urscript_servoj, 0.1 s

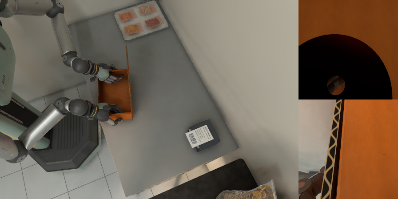R joints -7 7 -38 116 56 -59 -117, 505 -113 807, 68 -2 -73, -7 99 -10, 4, tips 0 -15 143, 23 10 146, 0 7 146, -23 4 145. L joints 32 38 -86 115 43 -75 -41, 515 120 801, 70 5 -71, -7 100 -1, 4, tips 0 20 144, 23 -2 144, 0 -2 146, -23 -3 145. Torso joints 748. Base. Camera 617 -489 1929, 4 37 -93, 99 -11 0
servoj([-0.1150, 0.1259, -0.6664, 2.0238, 0.9710, -1.0328, -2.0381]) # right
rq_move(246) # right
set_thumb([0.000, -0.015, 0.143]) # right
set_index([0.023, 0.010, 0.146]) # right
set_middle([0.000, 0.007, 0.146]) # right
set_ring([-0.023, 0.004, 0.145]) # right
servoj([0.5641, 0.6665, -1.5040, 2.0010, 0.7532, -1.3027, -0.7234]) # left
rq_move(247) # left
set_thumb([0.000, 0.020, 0.144]) # left
set_index([0.023, -0.002, 0.144]) # left
set_middle([0.000, -0.002, 0.146]) # left
set_ring([-0.023, -0.003, 0.145]) # left
set_torso([0.748])
set_base([0.000, 0.000, 0.0000])

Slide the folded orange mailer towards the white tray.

servoj([-0.1204, 0.1288, -0.6577, 2.0189, 0.9475, -1.0280, -2.0208]) # right
rq_move(255) # right
set_thumb([0.000, 0.008, 0.131]) # right
set_index([0.023, -0.005, 0.140]) # right
set_middle([0.000, -0.009, 0.139]) # right
set_ring([-0.023, -0.009, 0.138]) # right
servoj([0.5580, 0.6641, -1.4990, 1.9961, 0.7502, -1.2981, -0.7211]) # left
rq_move(255) # left
set_thumb([0.000, -0.006, 0.131]) # left
set_index([0.023, 0.009, 0.139]) # left
set_middle([0.000, 0.013, 0.139]) # left
set_ring([-0.023, 0.011, 0.139]) # left
set_base([0.000, 0.000, 0.0001])
